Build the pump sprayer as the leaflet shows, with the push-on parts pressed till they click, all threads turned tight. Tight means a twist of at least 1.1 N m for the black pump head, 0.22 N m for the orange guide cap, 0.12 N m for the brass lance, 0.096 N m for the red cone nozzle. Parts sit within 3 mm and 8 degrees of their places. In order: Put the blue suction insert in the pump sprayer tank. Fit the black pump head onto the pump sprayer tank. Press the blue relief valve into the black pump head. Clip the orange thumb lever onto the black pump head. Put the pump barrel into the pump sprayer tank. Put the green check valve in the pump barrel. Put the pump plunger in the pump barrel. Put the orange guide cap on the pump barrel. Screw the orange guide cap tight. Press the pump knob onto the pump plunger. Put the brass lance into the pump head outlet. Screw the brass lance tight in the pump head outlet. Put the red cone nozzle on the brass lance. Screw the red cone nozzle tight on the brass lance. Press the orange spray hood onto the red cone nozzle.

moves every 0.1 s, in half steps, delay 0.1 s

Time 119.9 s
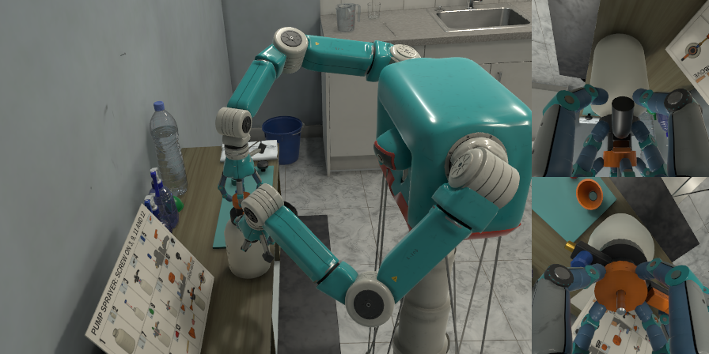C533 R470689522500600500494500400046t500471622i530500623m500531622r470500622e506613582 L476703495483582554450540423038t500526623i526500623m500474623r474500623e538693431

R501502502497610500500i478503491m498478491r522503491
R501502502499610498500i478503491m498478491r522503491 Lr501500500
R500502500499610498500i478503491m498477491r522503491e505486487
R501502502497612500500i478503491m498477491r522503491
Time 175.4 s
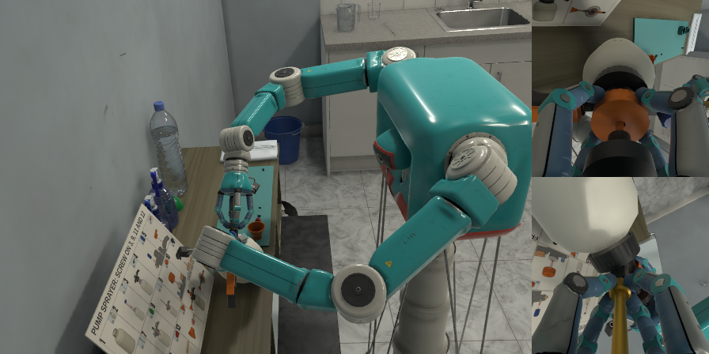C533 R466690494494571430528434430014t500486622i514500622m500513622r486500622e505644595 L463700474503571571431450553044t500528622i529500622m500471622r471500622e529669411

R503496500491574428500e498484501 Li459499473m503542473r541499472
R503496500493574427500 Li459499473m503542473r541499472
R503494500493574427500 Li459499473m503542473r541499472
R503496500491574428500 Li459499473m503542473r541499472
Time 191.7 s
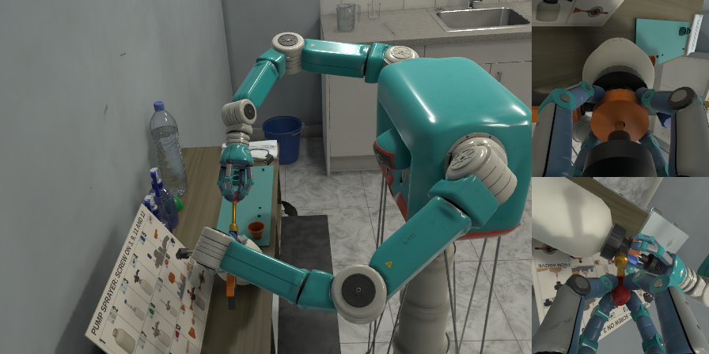C533 R468678506492570429469431435013t500487623i513500622m500514623r486500622e507623606 L463700474503571570431451552044t500528622i529500622m500471622r471500622e529670411

R503500500492574425500i486501493m499482490r516501491 Li458499471m504542474r539499475
R503500500490574424500i486501493m499482490r516501491e502468486 Li458499471m504542474
R503500500490574424500i486501493m499482490r516501491 Lm504542474
R503498500492574425500i486501493m499482490r516501491 Li458499471m504542474
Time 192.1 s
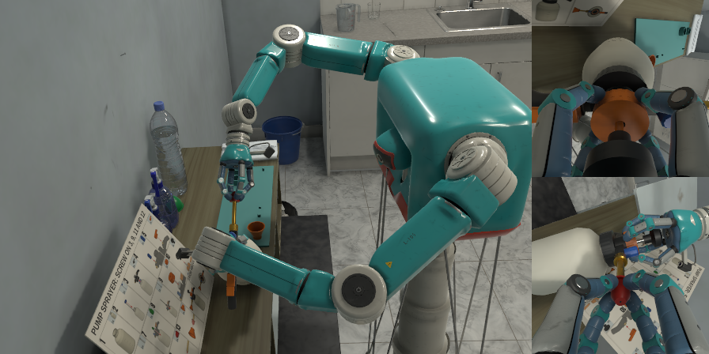C533 R468678506493570429408469478013t500488623i513500622m500514623r486500622e507617604 L463700474503571570431450552044t500528622i529500622m500471622r471500622e529670411

R504498502492574425500i486501493m499482490r516501491e503484493 Li458499471m504542474
R502496503490574426500i486501493m499482490r516501491e502494499 Li458499471m504541474
R502496503490574426500i486501493m499482490r516501491e501498502 Li457499470m504541474r539499475
R502494503490572426500i486501493m499482490r516501491e501498502 Li458499471m504541474
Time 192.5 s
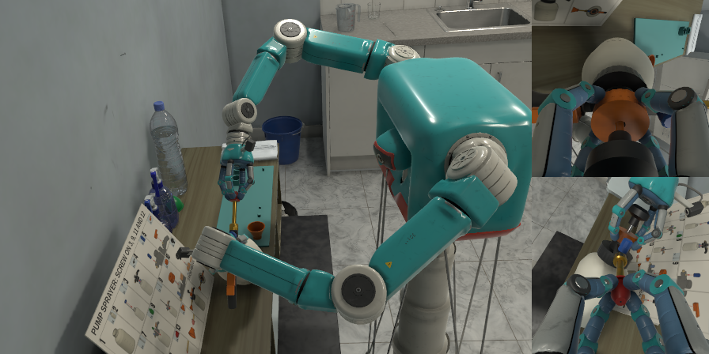C533 R468678507493570429405516526013t500488623i513500622m500514623r486500622e508613603 L463700474503571570431450552044t500528622i529500622m500471622r471500622e529670411

R502494503490574426500i486501493m499482490r516501491e500502503 Li458499471m504541474r539499475
R502494503490574426500i486501493m499482490r516501492e501500504 Li457499470m504541474r539499475
R502494503490574426500i486501493m499482490r516501492e501496502 Li458499470m504541474r539499475
R502494503490572426500i486501492m499482490r516501491e501496502 Li458499470m504541474r539499475
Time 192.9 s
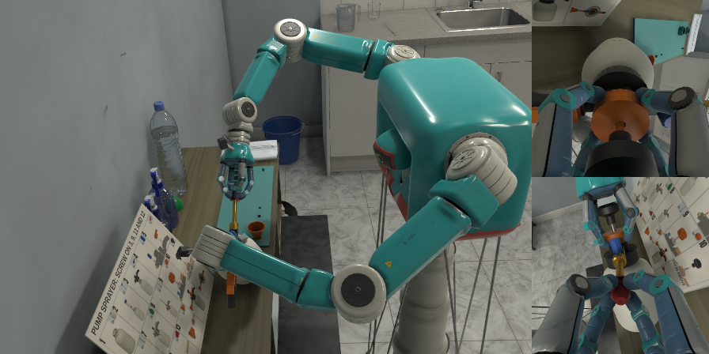C533 R468678507492570429453560565013t500487623i513500623m500514623r486500622e508613603 L463700474503571571431450553044t500528622i529500622m500471622r471500622e529670411

R502492503491568431500i486501492m499482490r516501491 Li458499471m504541474r539499475
R502494506495542457500i486501492m499482490r516501491 Li458499472m504541474r539499475
R502494503499516484500i486501492m499482490r517501491 Li458499471m504541474r539499475
Ri486501492m499482490r517501491 Li458499471m504541474r539499475
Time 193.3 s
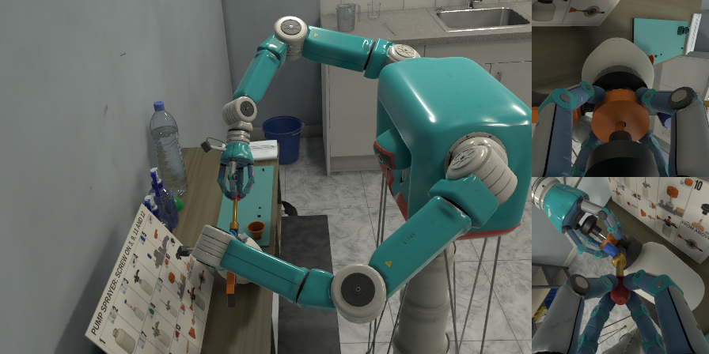C533 R468677507493570429517571569013t500487623i513500623m500514623r486500623e508611602 L463699475503571571431450553044t500528622i529500622m500471622r471500622e529670411

Ri486501492m499482490r516501491 Li458499471m504541474r539499475
Ri486501492m499482490r516501491 Li458499471m504541474r539499475
R502498499i486501492m499482490r516501491 Li458499471m504541474r539499475
R502502496t500509496i489501495m499486493r513501494 Li458499471m504541474r539499475
R500502497501498504500t500503498i496500498m500495498r504500498 Li459499472m504541474r539499475
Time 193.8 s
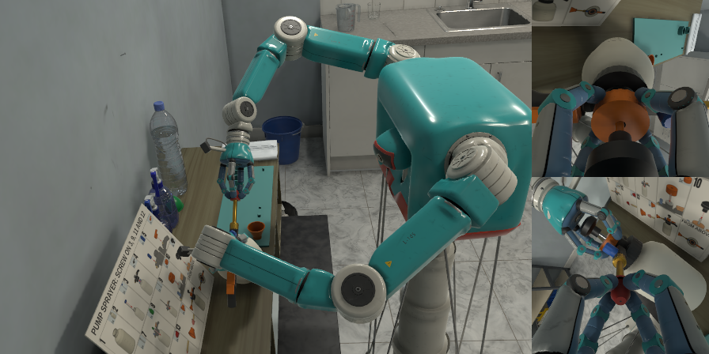C533 R468678507493571430518570569013t500487623i513500623m500514623r486500623e508611602 L463700474503571570431450553044t500528622i529500622m500471622r471500622e529670411

R502498499501492509500t500499500i501500500m500501500r499500500 Li459499473m504541474r539499475
R503498500504468534500t500498500i502500500m500502500r498500500 Li459499473m504541474r539499475
R504498499507442559500t500497500i503500500m500503500r497500500 Li459499472m504542474r539499475
R504498499509430572500t500496500i504500500m500504500r496500500 Li458499472m504541474r539499475
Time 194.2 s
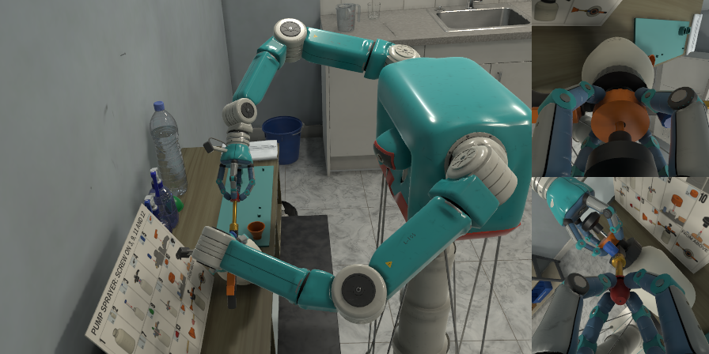C533 R468678507492571430502571571017t500485623i515500623m500515624r484500623e508613602 L463700474503571570431450553044t500528622i529500622m500471622r471500622e529670411

R502496499510428574500t500494500i506500500m500505500r494500500 Li458499472m504541474r539499475
R503496498510426574500t500496500i504500500r497500500 Li458499472m504542474r539499475
R504496499509428572500i503500500m500502499 Li459499472m504542474r539499475
R504496499507428573500 Li459499472m504542474r539499475
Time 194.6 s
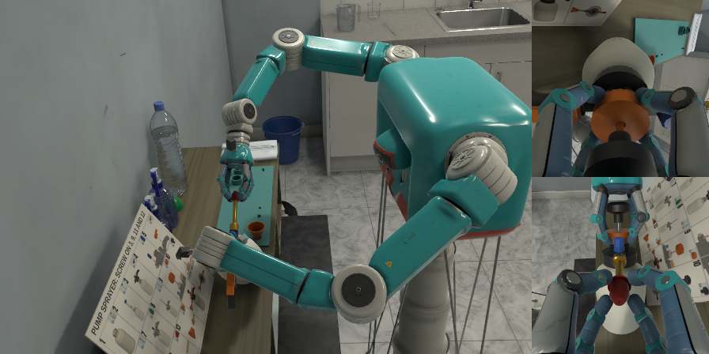C533 R468678507493571430426543551027t500480623i520500623m500520624r479500623e507620605 L463700474503571571431450553044t500528622i529500622m500471622r471500622e529670411

R503496500508428575500e500526510 Li458499472m504542474r539499475
R503498500510426574500 Li458499472m504542474r539499475
R504498499510428574500 Li458499472m504542474r539499475
R504498499510428574500 Lt500470483i459499472m504542474r539499475
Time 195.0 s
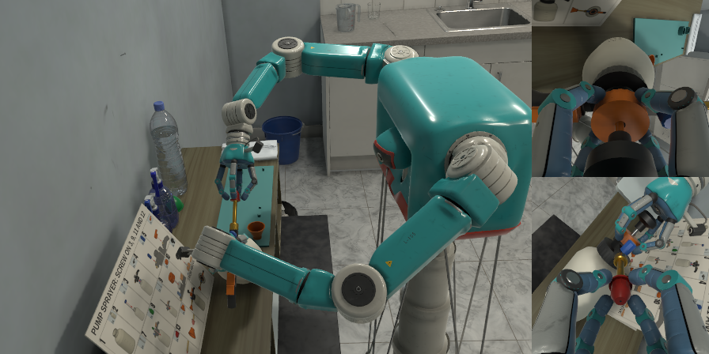C533 R468678507493571430400492502027t500479623i521500623m500520623r479500623e507627607 L463700474503571571431450553044t500528622i529500622m500471622r471500622e529669411

R503496500510428574500e501520504 Li459499472m504542474r539499475
R502496499508428575500 Li458499472m504542474r539499475
R503496498507428573500 Li458499472m504542474r539499475
R504498499509428572500e499518498 Li458499472m504542474r539499475
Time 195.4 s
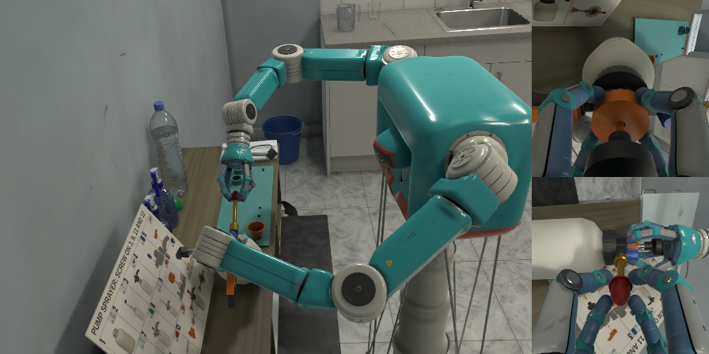C533 R468678507492570429431445453027t500479623i521500623m500520623r479500623e507632608 L463700474503571571431450553044t500528622i529500622m500471622r471500622e529669411

R503498500510428574500 Li459499472m504542474r539499475
R503496500508428575500 Li459499472m504542474r539499475
R503494500508426575500 Li458499472m504542474r539499475
R503496500508428575500e501510502 Li458499472m504542474r539499475
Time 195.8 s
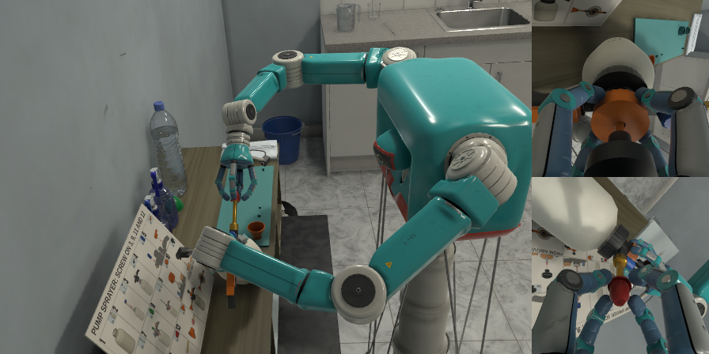C533 R468678507493570429491429430027t500479623i521500623m500520623r479500623e507636608 L463700474503571571431450553044t500528622i529500622m500471622r471500622e529670411

R503498500508428575500 Li458499472m504542474r539499475
R504496499510428576500 Li459499473m504542474r539499475
R504498499511428575500 Li459499473m504542474r539499475
R503496500510428574500 Li458499472m504542474r539499475
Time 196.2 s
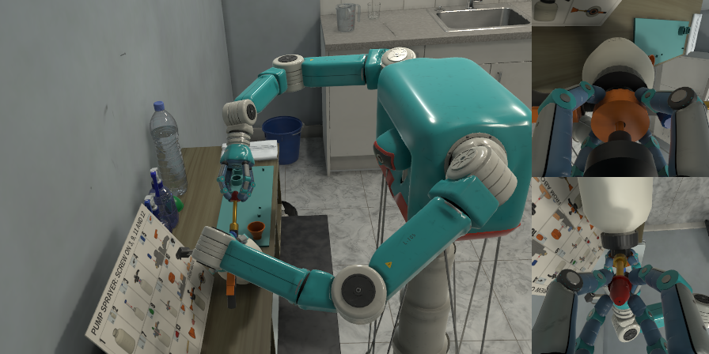C533 R468678507492570429571454446027t500479623i521500623m500520623r479500623e507639609 L463700474503571571431450553044t500528622i529500622m500471622r471500622e529670411

R502496499510428574500e499510496 Li458499472m504542474r539499475
R503498500508428575500 Li458499472m504542474r539499475
R503498500508426575500 Li459499473m504542474r540499475
R503498500509428572500e500510497 Li459499473m504542474r540499475
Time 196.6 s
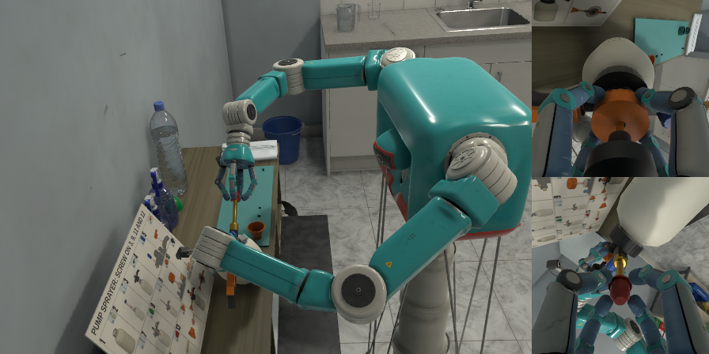C533 R468678507492571430600505494027t500479623i521500623m500520623r479500623e507642608 L463700474503571571431450553044t500528622i529500622m500471622r471500622e529670411

R503496500508434568500t500505500i496500500m500497500r504500500 Li458499473m504542474r540499475
R503496500505456545500t500511500i489500500m500489500r511500500 Li458499472m504542474r540499475
R504496499501482519500t500504498i495500498m500495498r505500498 Li458499472m504542474r540499475
Rt500503500i498500500m500498500r502500500 Li458499472m504542474r540499474
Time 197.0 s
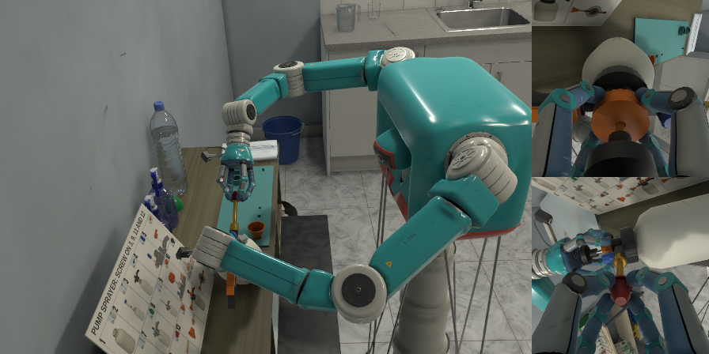C533 R468678507493571430586541532021t500484624i518500623m500518623r482500623e507644608 L463700474503571571431450553044t500528622i529500622m500471622r471500622e529670411

R503498500499506496500t500503499i497500499m500497499r503500499 Li459499472m504542473r540499474
R503498500497530468500t500508498i490500497m500491497r509500497 Li458499472m504542474r540499474
R503496500493556441500t500512494i484500492m500484492r516500492e498486501 Li459499473m504542474r540499475
R502496499491570428500t500513493i483500491m500483491r517500491 Li459499473m504542474r540499475
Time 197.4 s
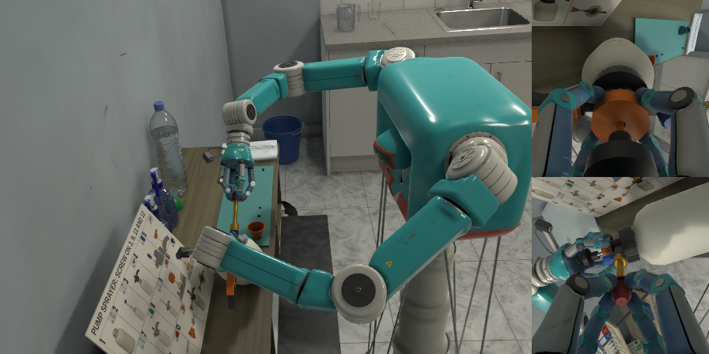C533 R468678507493570429594528519015t500487623i515500623m500515623r486500623e507644608 L463700474503571570431450553044t500528622i529500622m500471622r471500622e529670411

R503498498493572427500 Li458499472m504542474r540499474
R503498500492574425500t500511494 Li458499472m504542474r540499474
R503498500492574425500 Li459499473m504542474r540499474
R503498500490572426500e500484503 Li459499472m504542473r540499474
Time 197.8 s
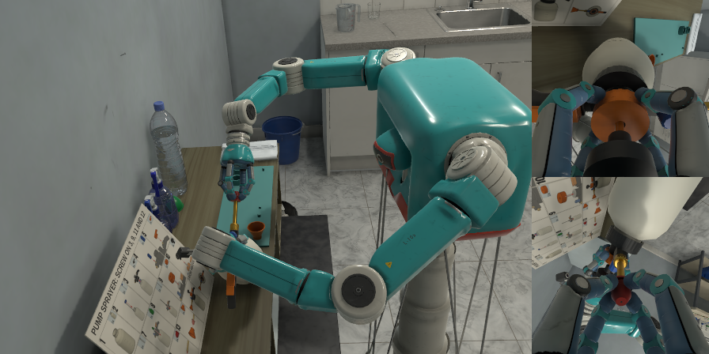C533 R468678507493571429590475465013t500487623i514500623m500514623r487500623e507641608 L463700474503571571431450553044t500528622i529500622m500471622r471500622e529670411

R503496500490572426500 Li459499472m504542473r540499474
R503496500492572425500 Li458499472m504542473r540499474
R503498498492572425500 Li458499472m504542474r540499474
R502498499492574425500 Li459499472m504542473r540499474
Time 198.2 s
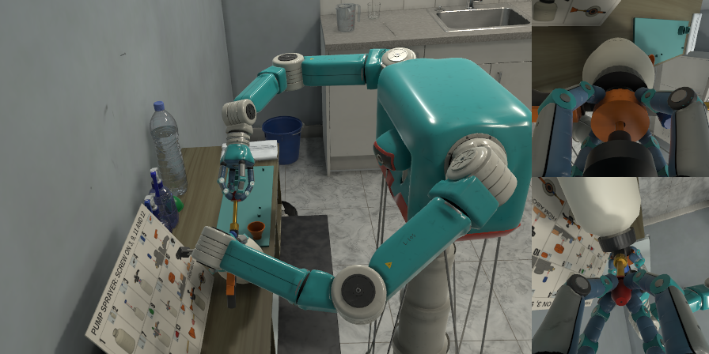C533 R468678507493570429536436432013t500487623i514500623m500514623r487500623e507638608 L463700474503571571431450553044t500528622i529500622m500471622r471500622e529670411

R503498500492574425500 Li459499473m504542473r540499474
R503498500493572427500 Li459499473m504542474r540499474
R503496500490572426500e499480498 Li458499473m504542474r540499474
R503496500490574426500 Li458499472m504542473r540499474
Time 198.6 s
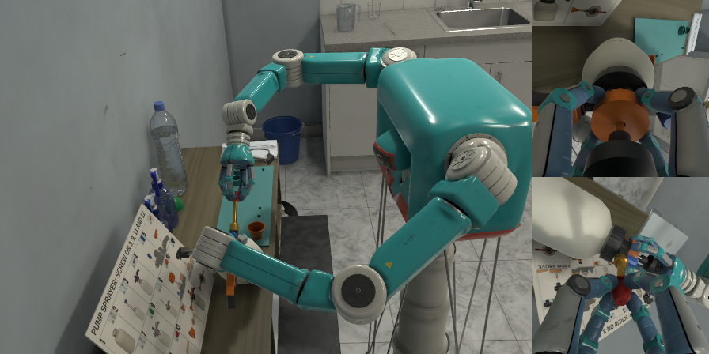C533 R468678507493571430460433437013t500487623i514500623m500514623r487500623e507636608 L463700474503571571431450553044t500528622i529500622m500471622r471500622e529670411

R503498500492572425500 Li458499472m504542473r540499474
R503498500492572425500 Li458499472m504542473r540499474
R502496499492574425500e499474491 Li459499473m504542474r540499474
R502496499492574425500 Li458499472m504542473r540499474e500500500
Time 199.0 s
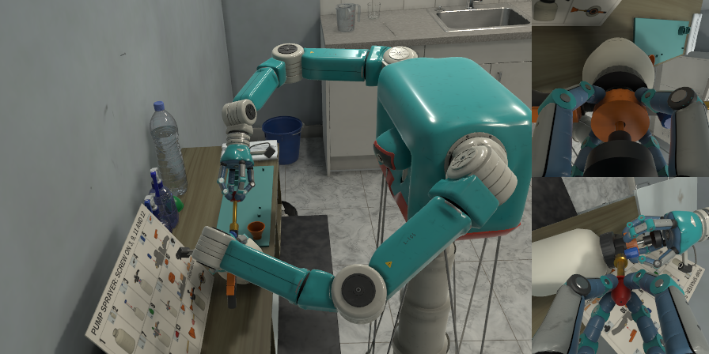C533 R468678507493570429407469479013t500487623i514500623m500514623r487500623e507631608 L463700474503571571431450553044t500528622i529500622m500471622r471500622e529670411

R503498500490574426500 Li458499472m504542473r540499474
R503496500490572426500 Li458499473m504542474r540499474
R504502502492572425500 Li459499473m504542474r540499474
R500496500492572425500 Li458499473m504542474r540499474
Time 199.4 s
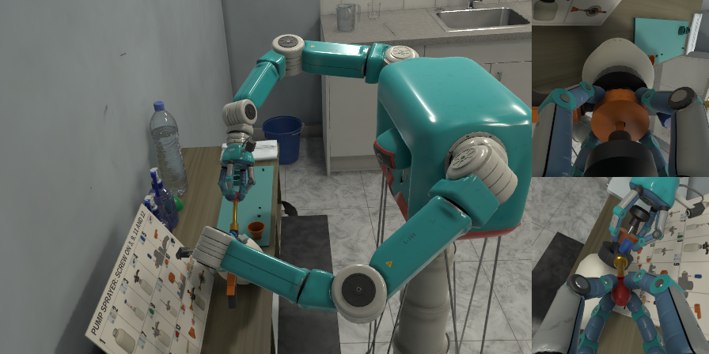C533 R468678507493570429408523532013t500487623i514500623m500514623r487500623e507625607 L463700474503571571431450553044t500528622i529500622m500471622r471500622e529670411

R502496499492574425500 Li458499473m504542474r540499474
R503496500491574428500 Li458499472m504542473r540499474
R503496500491574428500 Li459499473m504542474r540499474
R501498502490572426500e504470488 Li459499473m504542474r540499474
